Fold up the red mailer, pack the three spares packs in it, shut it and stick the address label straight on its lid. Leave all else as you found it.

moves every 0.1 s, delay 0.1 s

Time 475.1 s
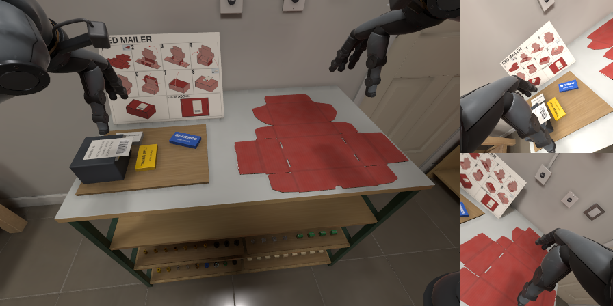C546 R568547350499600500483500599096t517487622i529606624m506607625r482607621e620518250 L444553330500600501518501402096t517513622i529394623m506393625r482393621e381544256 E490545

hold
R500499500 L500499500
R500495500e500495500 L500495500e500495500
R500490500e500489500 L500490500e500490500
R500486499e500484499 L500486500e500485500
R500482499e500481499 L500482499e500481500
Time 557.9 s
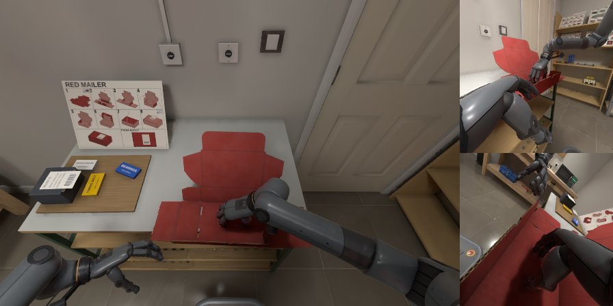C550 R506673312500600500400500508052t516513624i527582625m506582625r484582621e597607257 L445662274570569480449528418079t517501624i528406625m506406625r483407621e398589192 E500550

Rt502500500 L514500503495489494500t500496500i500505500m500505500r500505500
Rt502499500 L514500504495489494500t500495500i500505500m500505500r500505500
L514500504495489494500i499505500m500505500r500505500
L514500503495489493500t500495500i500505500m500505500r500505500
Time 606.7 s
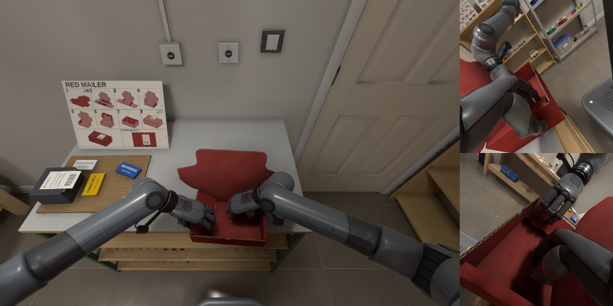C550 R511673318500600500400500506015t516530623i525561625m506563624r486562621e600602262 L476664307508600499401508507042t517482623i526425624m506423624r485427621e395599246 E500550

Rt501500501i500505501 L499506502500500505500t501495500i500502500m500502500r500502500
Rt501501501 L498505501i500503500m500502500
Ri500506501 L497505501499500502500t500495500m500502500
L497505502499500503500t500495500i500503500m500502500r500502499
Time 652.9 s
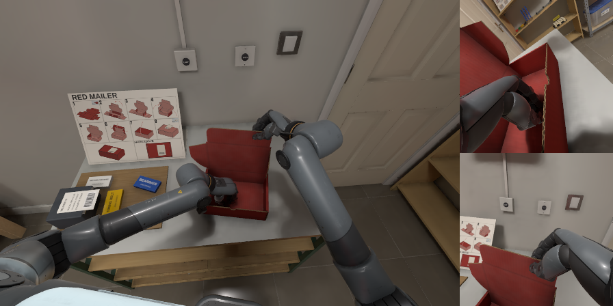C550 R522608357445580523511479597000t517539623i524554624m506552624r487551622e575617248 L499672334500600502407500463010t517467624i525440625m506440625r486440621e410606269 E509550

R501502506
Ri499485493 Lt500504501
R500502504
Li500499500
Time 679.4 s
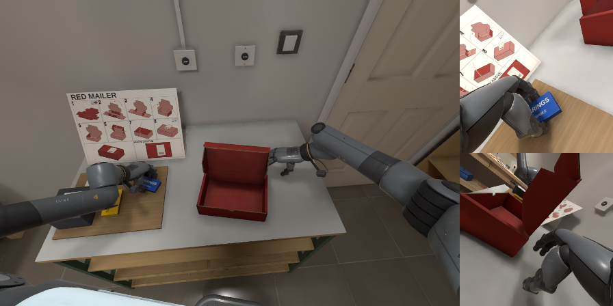C550 R546664362475597506406474522062t517508624i527586625m506586625r484586621e593580282 L421670352500600501470501405049t516486623i526421625m506420624r485421621e382571262 E509550

Lt502480497i499510499m500505499r500502500
Lt501481497i499512498r500503500
Lt501484498i499510499
Lt501481497i499512499m500505500
Li499512498
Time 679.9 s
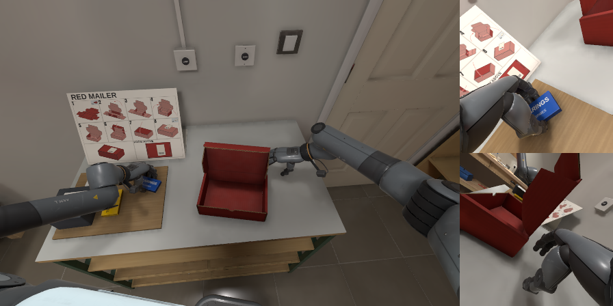C550 R546664362475597506406474522062t517508624i527586625m506586625r484586621e593580282 L421670352500600501470501405045t517483623i526422625m506421624r485422621e382571262 E509550

L499497499
L499488499t501480496m500504499
L500480500
L501477500
L501481500
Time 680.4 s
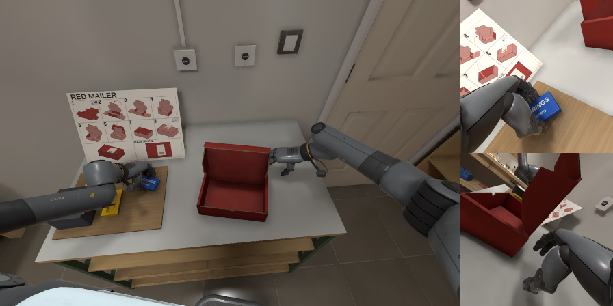C550 R546664362475597506406474522062t517508624i527586625m506586625r484586621e594580281 L421665352500600501470501404045t516483623i526422625m506422624r485422621e381565261 E509550

L500490500
hold
hold
hold
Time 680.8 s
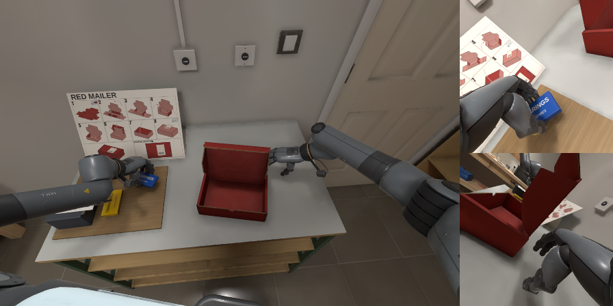C550 R546664362475597506406474522062t517508624i527586625m506586625r484586621e594580281 L421661352500600501470501405045t516483623i526422625m506421624r485422621e380563261 E509550

hold
L501498499
hold
hold
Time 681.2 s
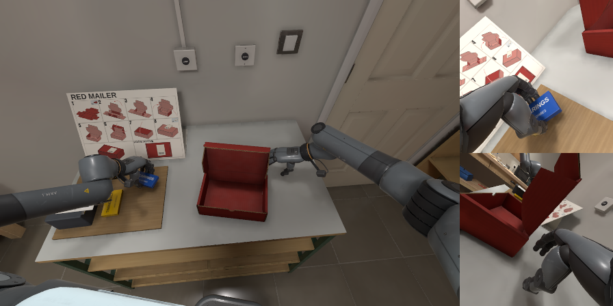C550 R546664362475597506406474522062t517508624i527586625m506586625r484586621e594580281 L421661352500600501470501405045t516483623i526422625m506421624r485422621e380563261 E509550

hold
L500483500
L501467500
L501460500
L503463497
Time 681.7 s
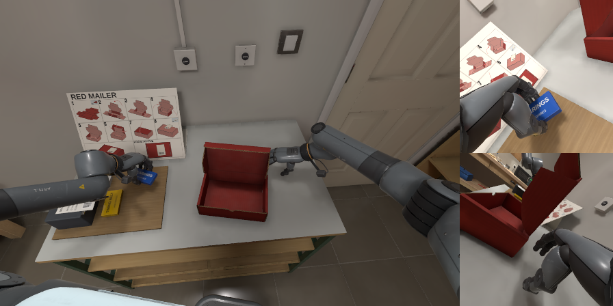C550 R546664362475597506406474522062t517508624i527586625m506586625r484586621e594580281 L421650352500600501470501404045t516483623i526422625m506421624r485422621e379553261 E509550

L518471488500498500500
L535481478499495500500
L543489472499494500500
L545493472500495500500
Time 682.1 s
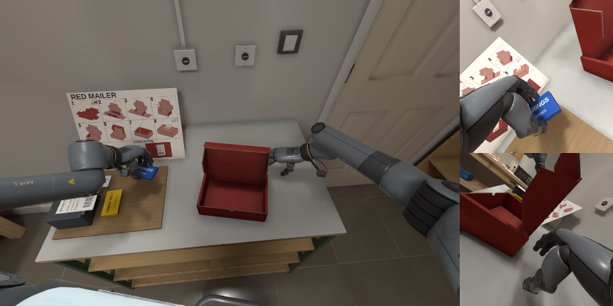C550 R546664362475597506406474522062t517508624i527586625m506586625r484586621e594580281 L431641345500600500475500403045t516483623i526422625m506421624r485422621e378548258 E509550

L545497472500495500500e501516503
L544500473500495500500
L544506473500495500500
L543512474499496500500
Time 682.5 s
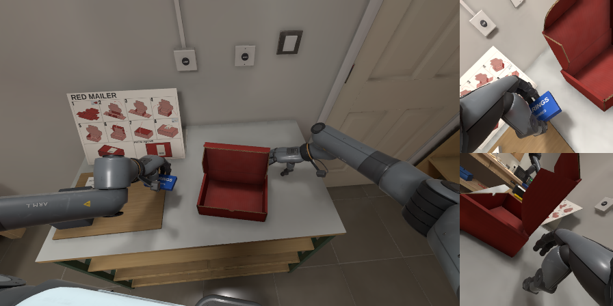C550 R546664362475597506406474522062t517508624i527586625m506586625r484586621e593580281 L450640333500600501483501401045t516483623i526422625m506421624r485422621e379560259 E509550

L545512480500498500500
L547510487500499500500
L549507492
L553504495e533544522
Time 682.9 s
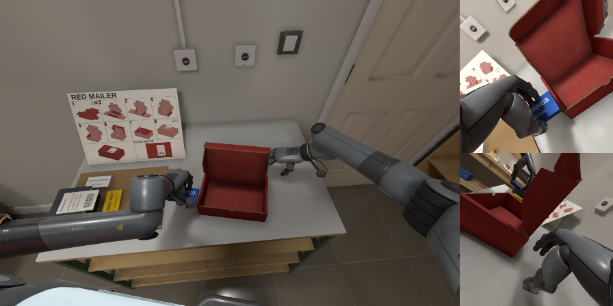C550 R546664362475597506406474522062t517508624i527586625m506586625r484586621e594580281 L473646325500600501487501401045t516483623i526422625m506421624r485422621e388582264 E509550

L553503496500500500500e537539524
L552503496e540535523
L553503496e544532521
L551503498500499499500e545526520
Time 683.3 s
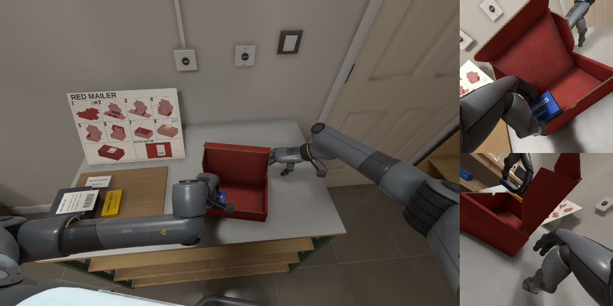C550 R546664362475597506406474522062t517508624i527586625m506586625r484586621e594580281 L493647324499600501487501401045t516483623i526422625m506421624r485422621e405598274 E509550

L542506507e540517518
L532511518
L519517530
L508524536
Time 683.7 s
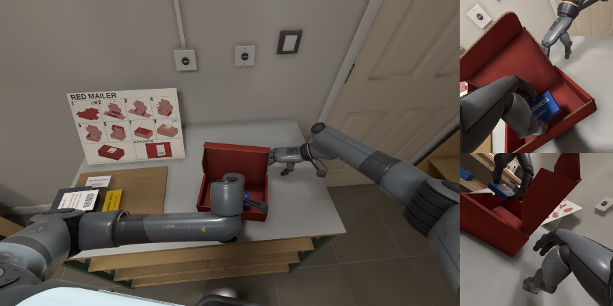C550 R546664362475597506406474522062t517508624i527586625m506586625r484586621e593580281 L510651329500600500488500401045t516483623i526422625m506421624r485422621e420603281 E509550

L502536527
L500544514t503480496r500504499e510505499
L499535505
L498519502
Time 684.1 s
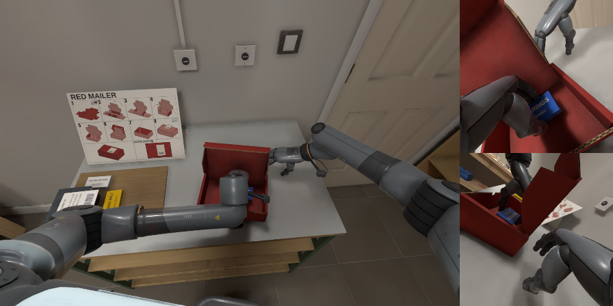C550 R546664362475597506406474522062t517508624i527586625m506586625r484586621e594580281 L512667339500600500488500401045t517483623i526422625m506422624r485422621e425605282 E509550

L498512499
L499511499
hold
L499502500
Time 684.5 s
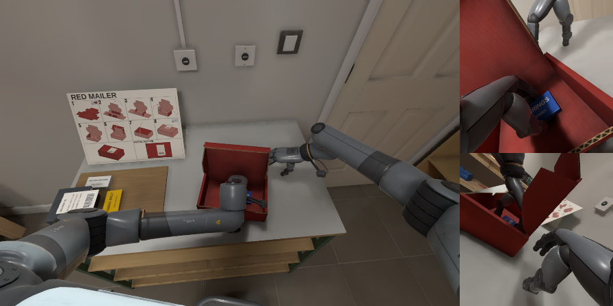C550 R546664362475597506406474522062t517508624i527586625m506586625r484586621e594580281 L512672339500600501488501401045t517483623i526422625m506422624r485422621e426606281 E509550

hold
hold
L500500500
hold
hold
hold
Lt501480496
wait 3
Lt500486498i500508499m500503499r500502500
Lt500496500i500502500m500501500r500501500
Lt500501500i500499500m500499500r500499500
Lt500501500i500499500m500498500r500499500
Lm500499500
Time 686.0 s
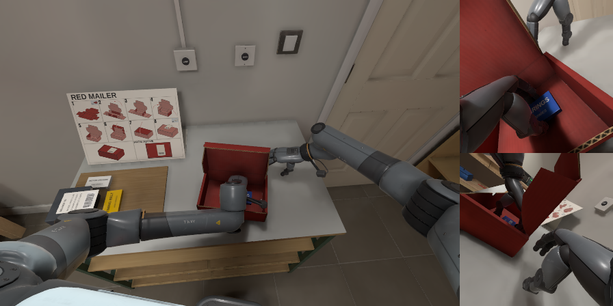C550 R546664362475597506406474522062t517508624i527586625m506586625r484586621e593580281 L512672339500600501488501401049t517486624i527421625m506420624r485421621e426606281 E509550

Lt500501500i500499500m500499500r500499500
Lt500503500i500496500m500497500r500496500
Lt500504500m500498500
Li500496500
Lt500501500
L500495499i500499500
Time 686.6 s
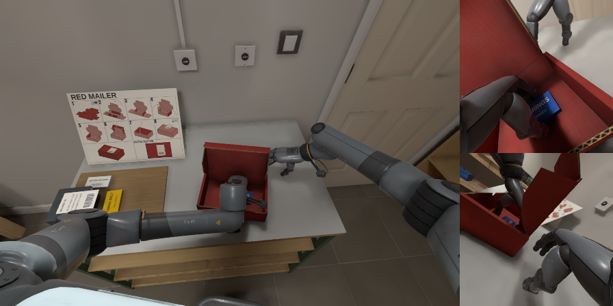C550 R546664362475597506406474522062t517508624i527586625m506586625r484586621e593580281 L512672339500600501488501401056t517489624i527416625m506418624r484417621e426606281 E509550

L499476497i500501500
L498458493i500502500
L497455483e487493502
L496462472e487495498
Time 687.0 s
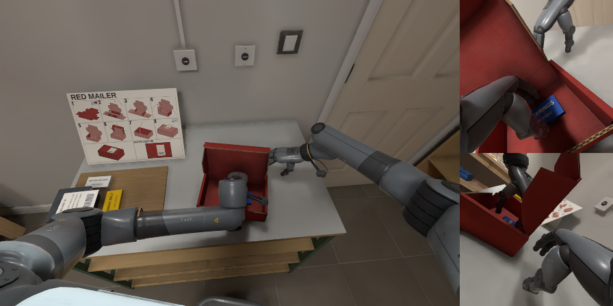C550 R546664362475597506406474522062t517508624i527586625m506586625r484586621e593580281 L511660336501600501488501401055t517489624i527417625m506418624r484417621e421604281 E509550

L495471461500500501500e487499491
L488481459500499501500m500499500e484501485
L470489475499497501500e472494483
L453494496499495500500e462485482
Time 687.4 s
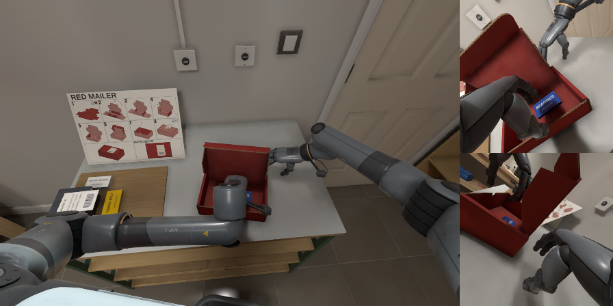C550 R546664362475597506406474522062t517508624i527586625m506586625r484586621e593580282 L507649321500600501489501401055t517489624i527418625m506418624r484417621e412603276 E509550

L446496505500494500500e457478480
L445497505500494500500e459474480
L446496505500494500500
L446496505499494501500t500502500i500498500m500499500r500498500
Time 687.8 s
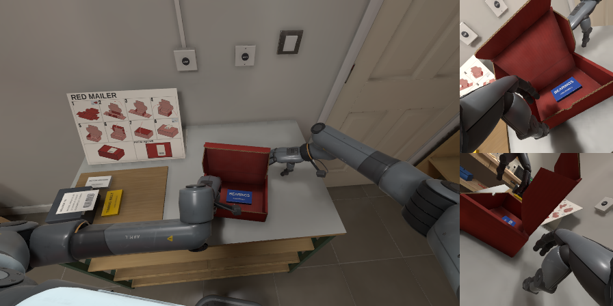C550 R546664362475597506406474522062t517508624i527586625m506586625r484586621e594580281 L484647323501600501498501400055t517489624i527418625m506417624r484417621e395592266 E509550

L446496505500494501500
L448496505500493500500t500503500i500497500m500497500r500497500e473461481
L454496507500488500500t500503500e483469488
L460496510500483501500t500503500i500497500m500497500r500498500e490480493
